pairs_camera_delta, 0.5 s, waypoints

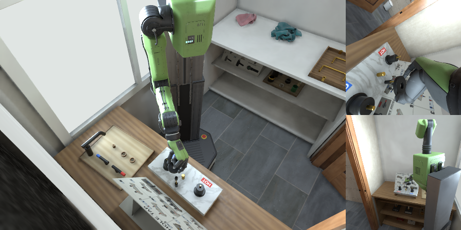R 9 234 1039, -32 83 46, 71 53 -46, 34, tips 15 11 125, 15 75 125, 6 45 63, -10 43 56. Camera 1160, -3 -61 -79

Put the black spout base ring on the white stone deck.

position x=+42 y=+3 z=-3 rotation rx=-0.1 ry=-2.7 rz=-3.4 grip=-15 thumb thumb_x=+1 thumb_y=+19 thumb_z=-2 index index_x=+2 index_y=-18 index_z=-4 middle middle_x=+0 middle_y=+0 middle_z=+0 ring ring_x=+0 ring_y=+0 ring_z=+0
